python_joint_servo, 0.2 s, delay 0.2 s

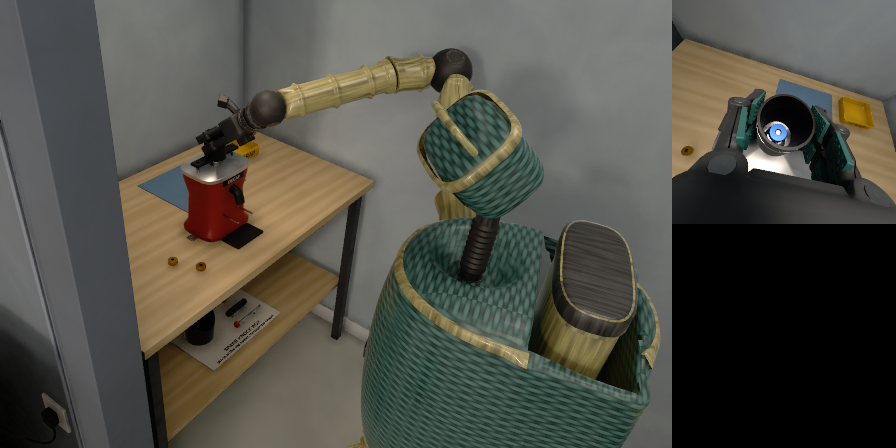R joints 150 58 36 119 65 57 77, 782 -386 271, 75 -17 -63, -22 -98 0, 57. Torso joints 469. Base. Camera 58 810 991, 24 -79 -57, -93 -35 10
arm.servo_j([2.622, 1.007, 0.622, 2.069, 1.136, 0.993, 1.348])
arm.gripper.move(0.057)
torso.move(0.469)
base.move(0.000, 0.000, 0.000)

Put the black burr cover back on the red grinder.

arm.servo_j([2.620, 1.007, 0.621, 2.071, 1.132, 0.992, 1.352])
arm.gripper.move(0.046)
